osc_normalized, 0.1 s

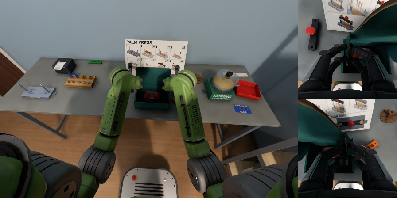R 573 -89 168, 63 7 -77, -2 -99 -10, 0, tips 18 -7 146, 18 7 146, -18 8 147, -18 -6 146. L 575 101 168, 62 -7 -78, 1 -100 10, 0, tips 18 8 146, 18 -6 146, -18 -8 146, -18 6 146. Base. Head 3 54. Camera 105 4 686, 58 3 -81, 5 -100 0

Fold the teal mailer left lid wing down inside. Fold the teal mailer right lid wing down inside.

[-0.034, 0.002, -0.038, 0.006, -0.111, -0.013, 1.00, 0.000, 0.000, 0.000, 0.000, 0.000, 0.000, 0.000, 0.000, 0.000, 0.000, 0.000, 0.000, -0.032, -0.002, -0.039, -0.011, -0.114, 0.013, 1.00, 0.000, 0.000, 0.000, 0.000, 0.000, 0.000, 0.000, 0.000, 0.000, 0.000, 0.000, 0.000, 0.000, 0.000, 0.000, 0.000, 0.000]
